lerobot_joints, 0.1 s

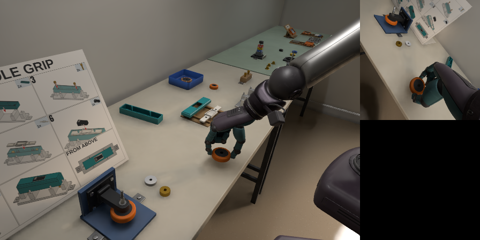R joints -10 8 38 125 -36 14 38, 349 301 839, 0 0 -100, 76 65 0, 27, tips 15 18 124, 15 76 125, 6 43 69, -10 40 61, -21 40 55. Torso joints 515. Base. Camera 20 760 1263, 63 -58 -52, -64 -76 7
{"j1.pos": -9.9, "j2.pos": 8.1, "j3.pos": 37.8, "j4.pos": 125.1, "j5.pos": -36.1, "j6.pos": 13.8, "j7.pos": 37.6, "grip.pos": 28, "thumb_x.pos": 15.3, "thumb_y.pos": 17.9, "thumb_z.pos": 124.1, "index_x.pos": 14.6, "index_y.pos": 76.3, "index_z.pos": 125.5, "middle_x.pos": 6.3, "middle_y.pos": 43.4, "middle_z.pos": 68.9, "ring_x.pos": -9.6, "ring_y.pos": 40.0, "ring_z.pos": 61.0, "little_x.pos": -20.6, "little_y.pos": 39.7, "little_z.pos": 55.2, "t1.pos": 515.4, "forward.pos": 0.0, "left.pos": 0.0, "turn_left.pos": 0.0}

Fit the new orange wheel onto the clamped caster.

{"j1.pos": 6.8, "j2.pos": 2.5, "j3.pos": 52.6, "j4.pos": 120.4, "j5.pos": -5.7, "j6.pos": 21.1, "j7.pos": 4.4, "grip.pos": 13, "thumb_x.pos": 16.3, "thumb_y.pos": 38.6, "thumb_z.pos": 119.8, "index_x.pos": 17.1, "index_y.pos": 54.8, "index_z.pos": 120.7, "middle_x.pos": 6.3, "middle_y.pos": 43.4, "middle_z.pos": 65.9, "ring_x.pos": -9.6, "ring_y.pos": 40.5, "ring_z.pos": 58.0, "little_x.pos": -20.6, "little_y.pos": 39.6, "little_z.pos": 53.3, "t1.pos": 515.4, "forward.pos": 0.0, "left.pos": 0.0, "turn_left.pos": 0.0}
